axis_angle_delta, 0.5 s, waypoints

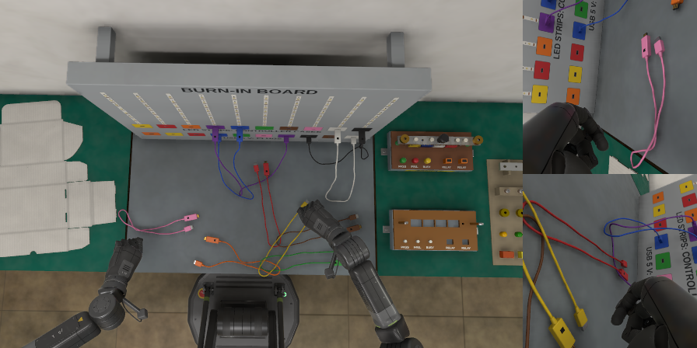R 441 -243 69, 43 -18 -88, 39 92 0, 15, tips 17 26 106, 17 68 107, 6 44 74, -10 41 66, -21 40 59. L 320 333 109, 33 47 -82, -82 58 0, 17, tips 17 -25 106, 17 -69 108, 6 -43 74, -10 -40 66, -22 -39 60. Base. Camera 402 -62 1275, 13 -1 -99, 1 -100 1

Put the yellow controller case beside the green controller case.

right position: -0.1 0.0 -4.9; rotation: 0.11 0.22 -0.97 10.3; gripper: 1.6; thumb: 0.0 -0.1 0.0; index: 0.0 0.1 0.0; middle: 0.0 0.0 0.0; ring: 0.0 0.0 0.0; little: 0.0 0.0 0.0
left position: -0.1 0.0 0.0; gripper: 1.7; thumb: 0.0 0.0 0.0; index: 0.0 0.0 0.0; middle: 0.0 0.0 0.0; ring: 0.0 0.0 0.0; little: 0.0 0.0 0.0
base: 0.0 0.0 0.0
